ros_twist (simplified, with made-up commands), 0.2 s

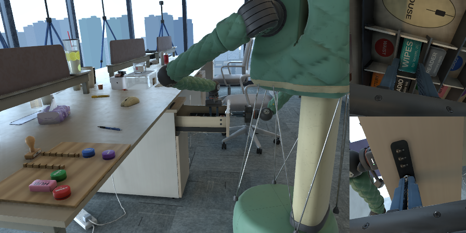R 450 -251 605, 87 49 0, 0 0 -100, 4. L 586 -219 578, 0 0 -100, 87 48 0, 33. Base. Camera -412 1295 1140, 64 -71 -29, -75 -66 -5

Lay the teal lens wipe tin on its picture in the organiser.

right_twist: {linear: {x: 0.000, y: 0.000, z: 0.000}, angular: {x: 0.00, y: 0.00, z: 0.00}}
right_gripper: {position: 0.000}
left_twist: {linear: {x: 0.000, y: 0.000, z: 0.000}, angular: {x: 0.00, y: 0.00, z: 0.00}}
left_gripper: {position: 0.048}
cmd_vel: {linear: {x: 0.000, y: 0.000}, angular: {z: 0.00}}
